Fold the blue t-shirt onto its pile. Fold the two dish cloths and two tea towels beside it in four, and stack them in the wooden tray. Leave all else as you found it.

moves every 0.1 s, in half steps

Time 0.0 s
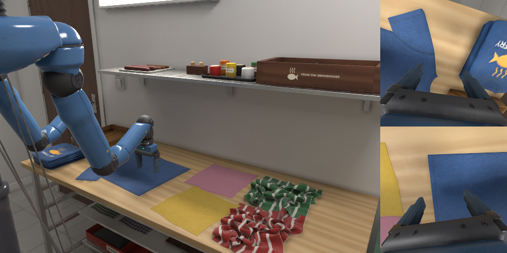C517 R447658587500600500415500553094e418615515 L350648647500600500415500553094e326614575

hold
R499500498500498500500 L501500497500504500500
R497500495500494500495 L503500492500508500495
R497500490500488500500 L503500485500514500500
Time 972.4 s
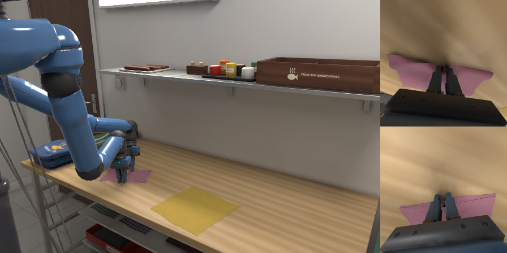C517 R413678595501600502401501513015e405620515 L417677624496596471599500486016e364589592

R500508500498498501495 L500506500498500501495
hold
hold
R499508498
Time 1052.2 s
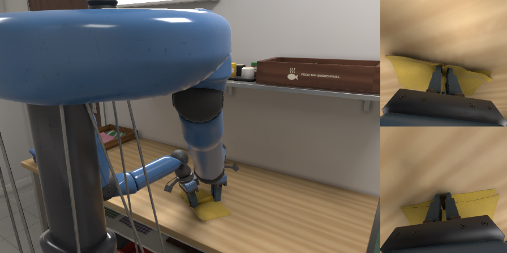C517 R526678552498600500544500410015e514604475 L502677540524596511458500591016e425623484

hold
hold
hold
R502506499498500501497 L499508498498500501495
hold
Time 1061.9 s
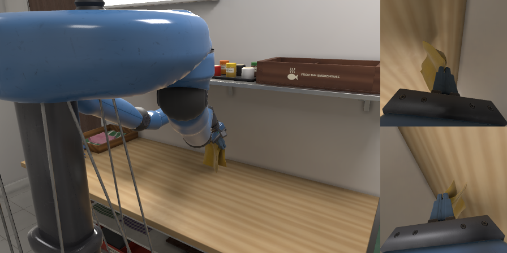C517 R536634598538585536433553448002e504582498 L521635619554583513568447551004e446581544

B495537491
B495541489
B494544489
R497498499 B493548488
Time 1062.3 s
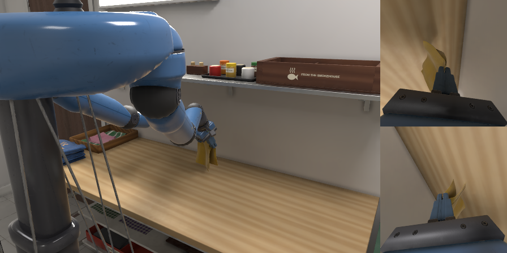C517 R527634602539585535431552450002e489582504 L512635623554583512570448549004e433581552

B493551487
B493553487
B493555486
B493557486
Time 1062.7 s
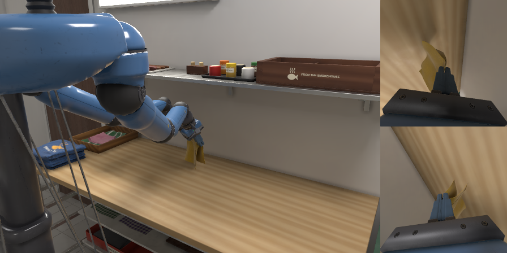C517 R510634609541585533429553453002e471582511 L496635631555583509572447546004e416581562

B493558485
B492558485
B492558485
B492559486
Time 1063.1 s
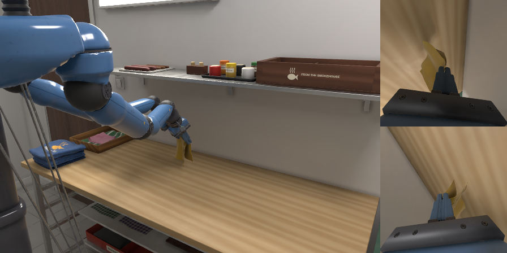C517 R494634617543585531427553456002e450582521 L482635640555583507574447542004e398581575

B493558486
B493556486
B493554486
B493551487
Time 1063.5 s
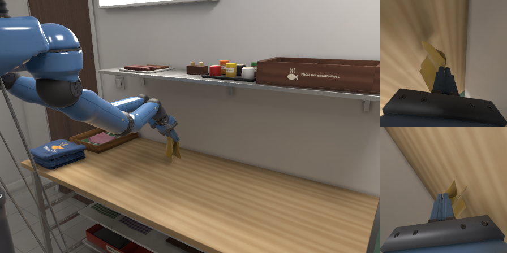C517 R479634626544585529425553459002e431582532 L467635649556583504575447539004e381581587

B493548488
B494546489
B494543489
B495538490
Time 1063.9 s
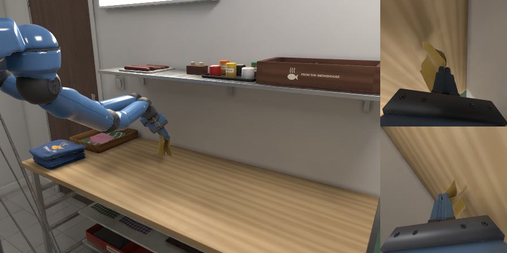C517 R467634633545585528424553462002e416582541 L456635657556583502577447536004e368581598

B495534492
B496530493
B497525494
B498519495
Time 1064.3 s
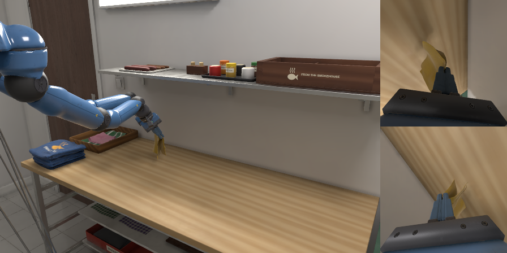C517 R459634639546585526423553464002e406582547 L449635663556583501578447535004e359581606

B498514496
B498509497
B499504499
B499503499
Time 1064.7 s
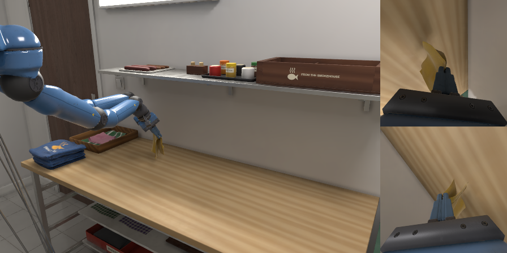C517 R457634640546585526423553464002e403582549 L447635664556583500578447534004e357581608

B497506496
B494510491
B491515487
B488520484
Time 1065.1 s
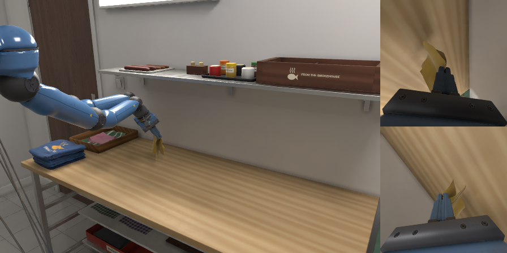C517 R457635638546585525422552466002e399582549 L447635662555583499579448532004e355581609

B486525481
B484528478
B482531475
B480534472
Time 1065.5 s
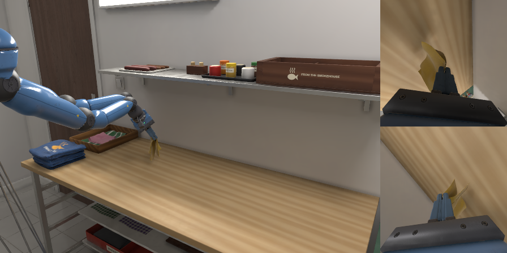C517 R452634634548585522420553471002e389582548 L444635658556583496581447527004e348581610

B479537469
B478540467
B476543465
B475545464
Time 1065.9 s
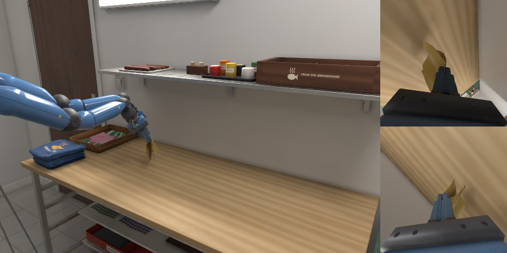C517 R446634626550585518417552479002e374582547 L440635651555583491583448519004e340581613

B474546463
B474546463
B474547462
B474547461
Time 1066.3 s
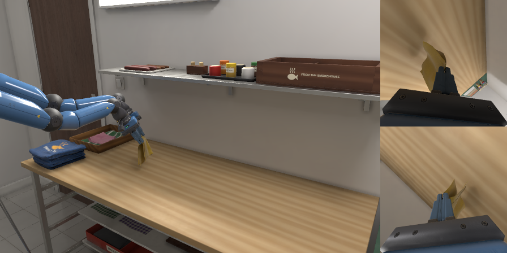C517 R435634618552585511416553490002e356582548 L433635644553583483585447508004e330581618

B474547462
B474546463
B475544464
B476542465
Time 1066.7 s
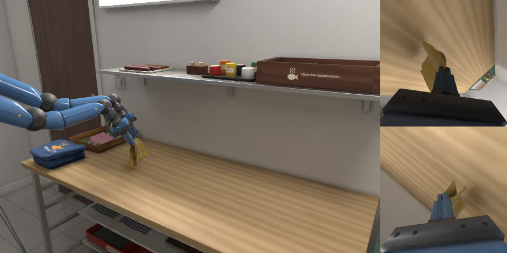C517 R425634611553585505415553500002e338582552 L426635637551583477585447498004e321581624

B478540468
B479537470
B480534472
B482531475
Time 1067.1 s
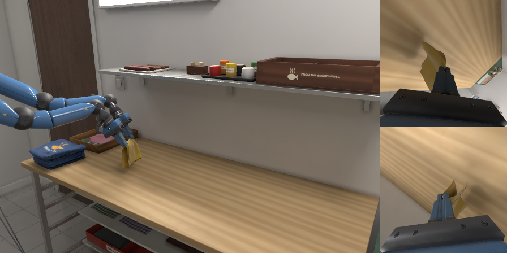C517 R417634607553585500415553508002e325582556 L420635633549583473585447490004e314581630

B485527478
B487523481
B489519484
B491515488
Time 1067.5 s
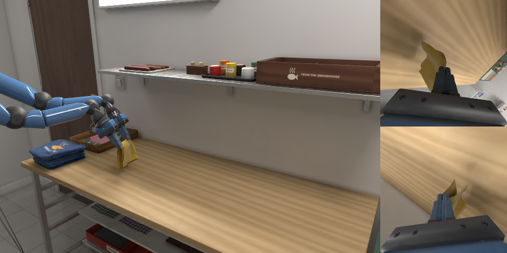C517 R412634605553585497416553513002e316582559 L416635631547583470584447486004e310581634

B494510492
B497505496
B498502498
B495504496
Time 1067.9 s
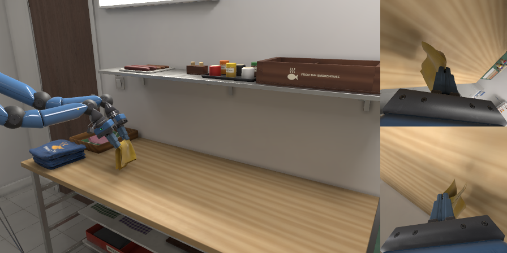C517 R409634605553585496416553514002e314582560 L415635630546583469583447484004e309581635

B489509491
B482515487
B476520483
B471525479
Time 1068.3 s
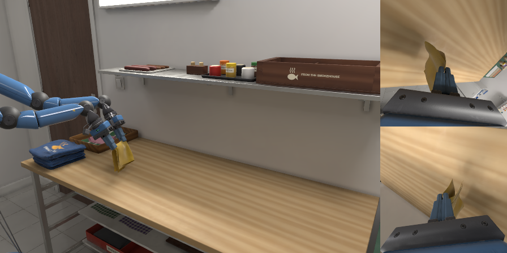C517 R404635601552585494417552518002e305582561 L410636626545583467583448480004e304581636

B467528476
B464531473
B462533471
B460535469
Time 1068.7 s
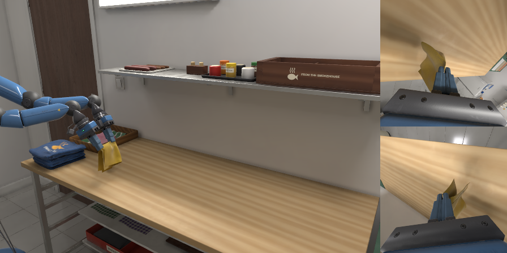C517 R390634598552585490418553524002e287582566 L398635623543583464581447475004e291581640

B459536469
B459536469
B460534470
B462532471
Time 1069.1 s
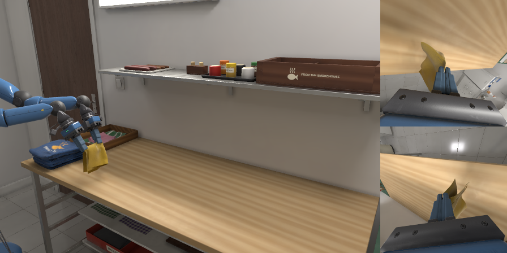C517 R369634595550585484421553532002e266582573 L380635618539583460578447466004e278581646

B465530473
B468527476
B472523479
B477519483
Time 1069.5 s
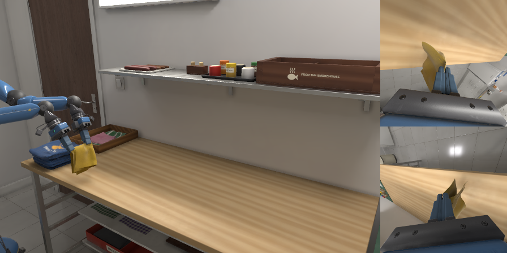C517 R356634593549585481424553538002e250582579 L368635616536583457575447461004e267581652

B483515488
B489510492
hold
B498504498
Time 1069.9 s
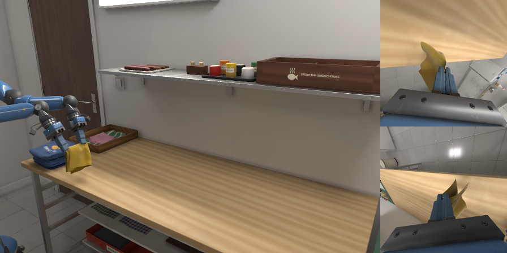C517 R349634594549585479425553540002e245582582 L362634616534583456574447458004e264581654

B497510498
B493520495
B490529494
B487537493
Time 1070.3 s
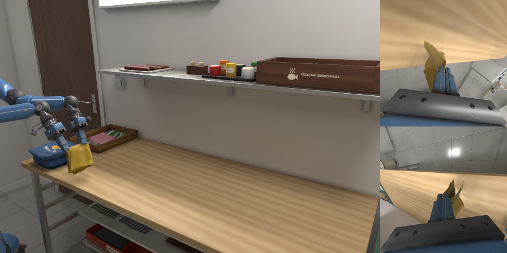C517 R348635597548585479425552542002e243582589 L362635620533583456574448457004e263581661

B486542492
B485546490
B485547489
B485546489
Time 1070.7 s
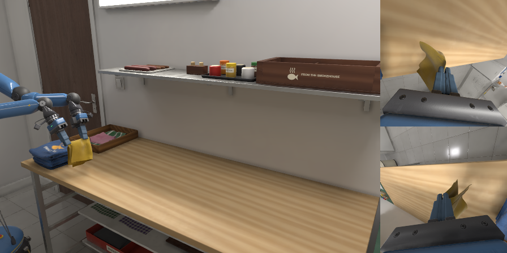C517 R344634613548585477427553543002e239582608 L358635635532583455572447456004e261581679

B486543490
B487540491
B488535493
B490529494
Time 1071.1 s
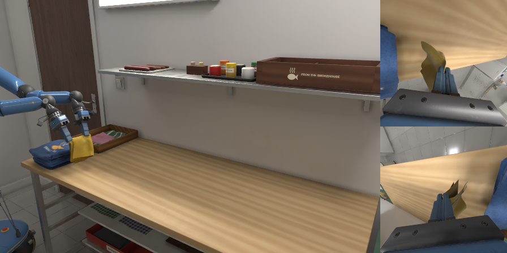C517 R341634628547585476428553545002e235582624 L355635650531583453571447453004e260581695

B493521496
B496511497
B499505499
B503507500
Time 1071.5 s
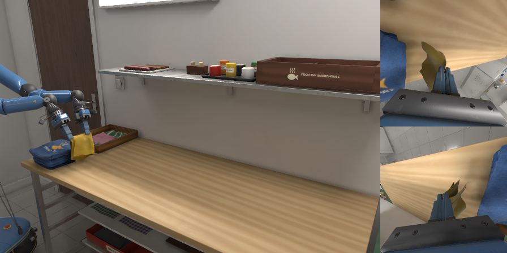C517 R340634634547585475429553546002e234582630 L355635655530583453571447453004e259581700

B507518500
B510530500
B512540500
B515548500
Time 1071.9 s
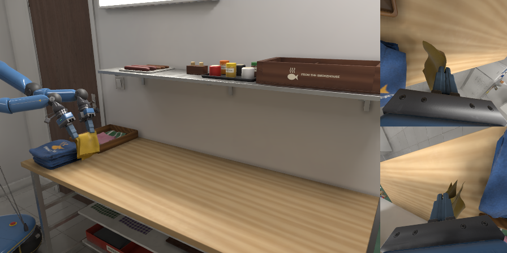C517 R346634642547585476429552546002e241582640 L361635663531583454570448452004e266581710

B517554500
B518558500
B519560500
B520560499
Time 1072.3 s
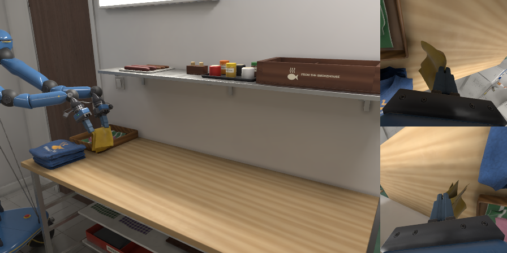C517 R360634667547585476428553546002e255582664 L375635688530583453571447453004e280581734

B519559499
B518555500
B516550500
B514543500
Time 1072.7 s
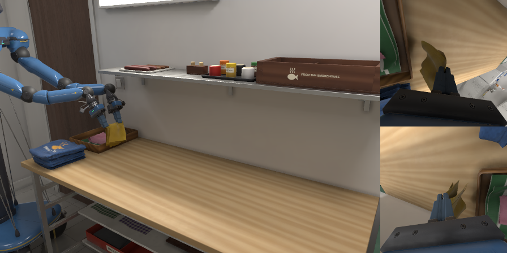C517 R374635689546585475428553546002e268582686 L389635711530583453571447453004e293581756

B511535500
B508525500
B505515500
hold
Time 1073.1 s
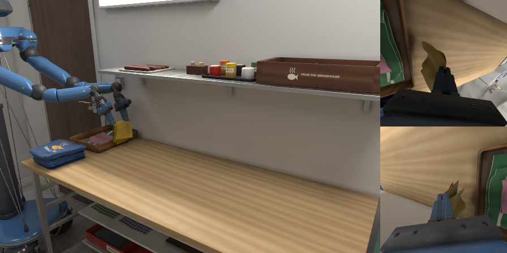C517 R381635700546585475428553546002e275582697 L396635721530583453571447453004e300581767

hold
B500500500
hold
hold
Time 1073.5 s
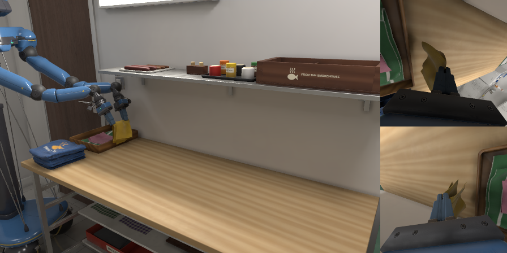C517 R380634699547585476429553546002e275582697 L395635720530583453570447452004e300581767

hold
hold
hold
hold
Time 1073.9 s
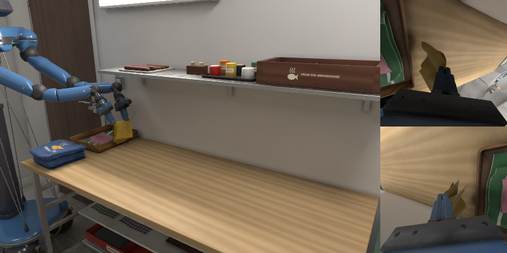C517 R381634700547585475428553546002e275582697 L396635721530583453571447453004e300581767

hold
hold
hold
hold
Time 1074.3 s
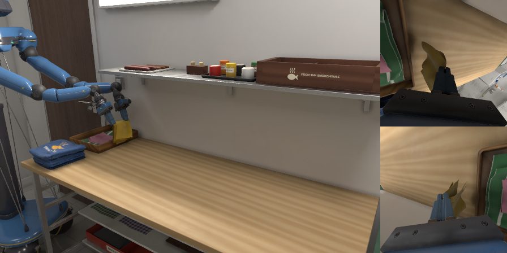C517 R381634700547585475429553546002e275582697 L395635721530583453571447452004e300581767

hold
hold
hold
hold
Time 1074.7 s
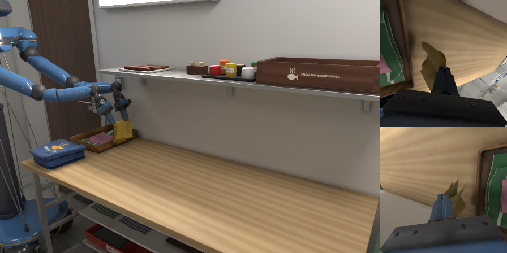C517 R381634700547585475429553546002e275582697 L396635721530583453571447452004e300581767

hold
R500504500 L500504500
R498508500 L498508500500500498500
R498514500498502498500 L498514500
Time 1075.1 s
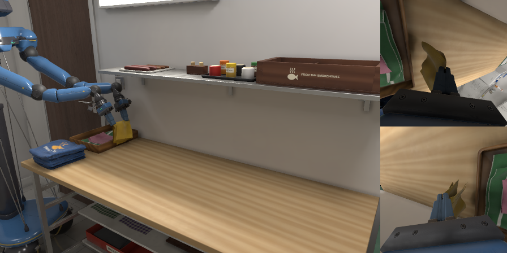C517 R381635700547585475429553546002e275582697 L395636721531583453570447452004e300582767

R496520501495502497500 L498520500499500496500
R494522501 L496520501
R494522501497500496500 L492522501499498496500
R492518503497502496500 L490520503497498494500
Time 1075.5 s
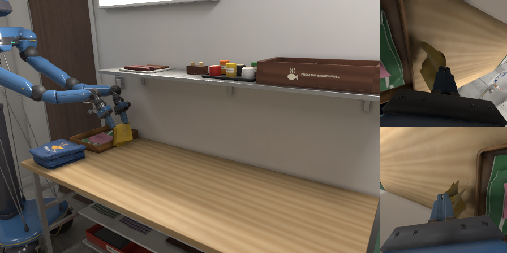C517 R380640700548583473430555545002e274584698 L395641721533582453569445453004e298585768

R489514506495502497500 L491514505497500494500
R483508511495500497500 L485508510497500496500
R478506513497500496500 L478506513497500496500
R468506517497500496500 L470506519497500494500
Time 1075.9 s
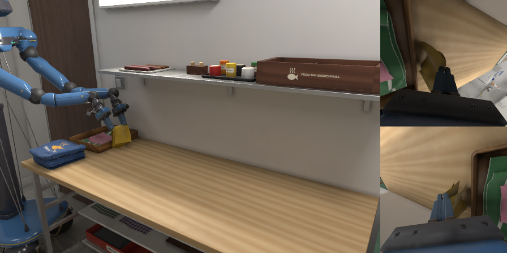C517 R376643702550581470432558544002e270589699 L391643723536580451567442454004e292592770

R461504522497500494500 L463504522
R457502525 L457502525497500496500
R455502525497502496500 L454502527497500496500
R456502527497500496500 L454504527497500496500
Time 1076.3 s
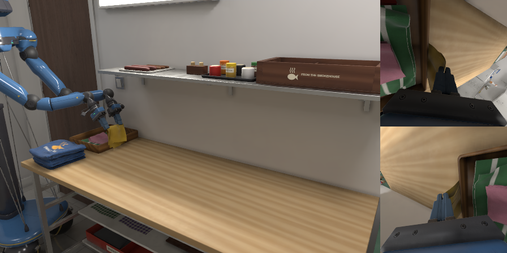C517 R367643707553579469434561543002e260598700 L382644729539578450565439456004e281604774

R456504527497500496500 L456504527497500496500
R459506526 L459504524
R463508522 L465506523498500498500
R464510519500500498500 L467512521
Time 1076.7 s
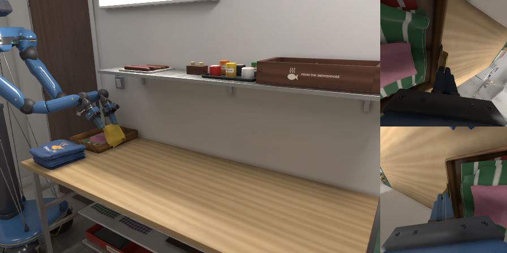C517 R358645713554578468435563542002e252604702 L373645734540576449564437457004e271611778

R466514519 L466514519
R468516519498500498500 L468516519500502498500
R470518519 L470518519
R470520519 L470520519
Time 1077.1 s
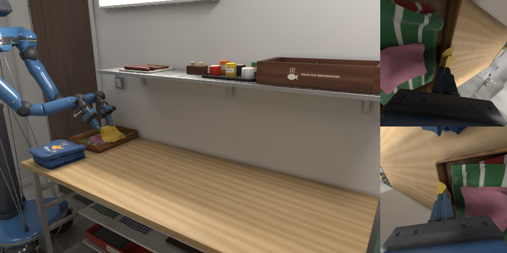C517 R351648717555577467436564542002e246608702 L366649739541575448563436456004e264615780

R470522517 L470522519498500500500
R470522519500500498500 L470522519
R470522519 L470520519
R470520519 L470520519
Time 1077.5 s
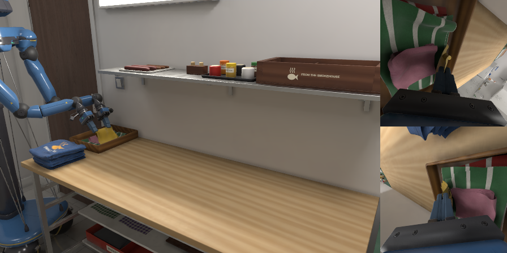C517 R344653721556576467436565541002e241611703 L360654743541575448563436457004e256618782

R470520517 L470520517
R470520517 L472520516502500500500
R470520517502500502500 L472520518502500502500
R472518516 L472518518
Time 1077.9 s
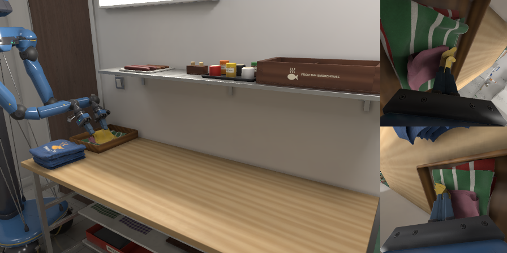C517 R338658725555577467436564542002e237613703 L353658747541575448564436457004e250621783

R476516516500500502500 L474518516500500502500
R478516513 L478516513
R479514511 L481512511
R483510509 L483510509
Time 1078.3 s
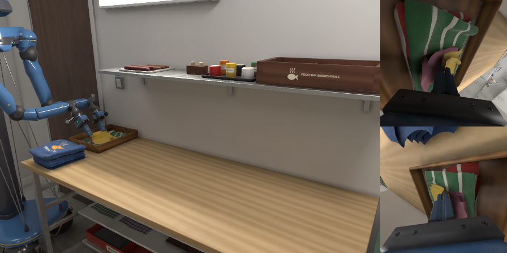C517 R333662728555577468435564542002e234614703 L348662750540576448564437457004e245622784

R487506506 L487506508
R491504505 L493504505
R494502503 L494504503
hold
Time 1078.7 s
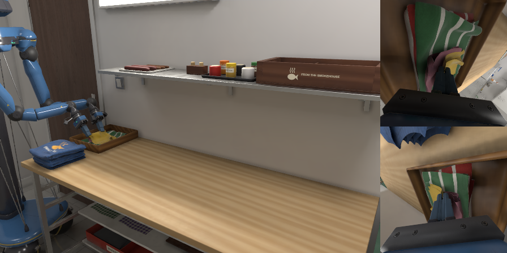C517 R331663729555577468435564542002e233615703 L346663751540576448564437457004e243622785

hold
R500500500
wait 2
R498500502 L498500502
R497500505 L497500505
R493502507 L493502507
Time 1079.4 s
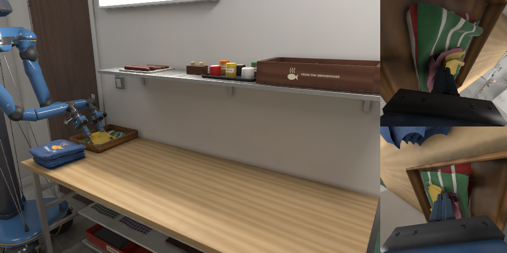C517 R330663730555577468435563542002e233615703 L346663752540576448564437457004e242622785

R491502509 L491502509
R491502509502500502500 L492502511
R491504509 L493502509502500502500
R493504507502502502500 L495504507
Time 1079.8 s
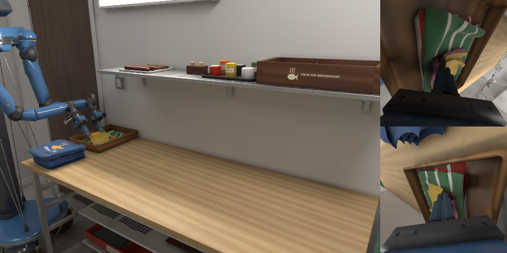C517 R328664732554578468434563542002e232615704 L344664754539576449564437456004e241623785

R497502505 L497502505502500502500
R499500504500500502500 L497502505
hold
hold
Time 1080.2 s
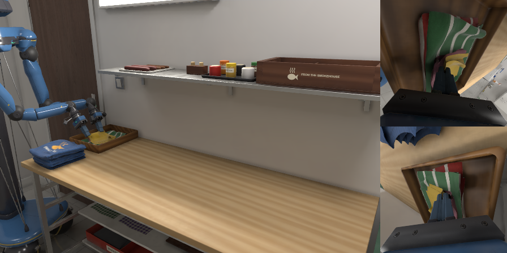C517 R328664733553579469434561543002e232615704 L343665755539577450565438456004e241623785

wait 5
R500500498500500500510 L500500500500500500506
R500500498500500500508
hold
hold
hold
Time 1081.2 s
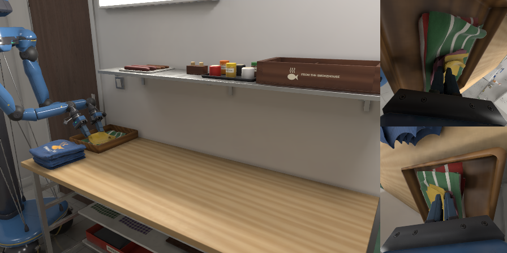C517 R328664733553579469434561543010e232615704 L344665755539577450565438456009e241623785

hold
R498498502500500500508 L498498502500500500509
L496498503
R496496503 L494496503
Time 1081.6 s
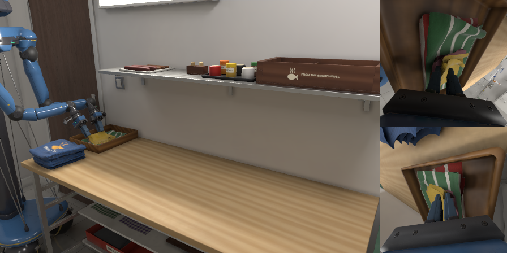C517 R328664733553579469434561543010e232615704 L343665755539577450565438456018e240623785

R493494505 L492494503
R487490506 L489490506
R483486509 L485486508
R481480511 L481480511
